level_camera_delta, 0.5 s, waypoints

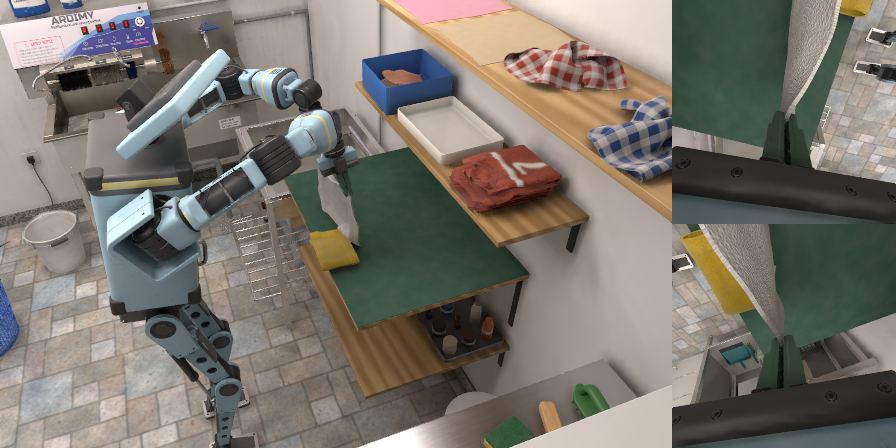R -16 964 1317, 25 94 -25, 94 -17 30, 3. L -100 971 1567, 13 99 4, -95 14 -28, 3. Base. Camera 2092, -3 64 77, 100 5 0

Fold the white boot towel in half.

R470516490502500509501 L472518492498500506497 B500500500
